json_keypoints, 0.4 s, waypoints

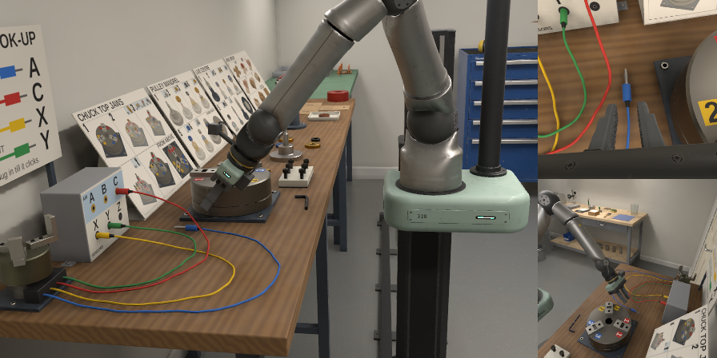R 266 -490 72, -5 -63 -77, -100 7 1, 22. Camera 1409 -103 484, -93 -20 -29, -20 98 -5
{"arm": {"points": [272.0, -414.1, 164.8, 287.6, -491.5, 72.0, 245.3, -488.7, 72.2]}}

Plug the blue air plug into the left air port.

{"arm": {"points": [270.9, -456.3, 109.2, 285.7, -533.4, 16.0, 243.5, -529.9, 16.0]}}
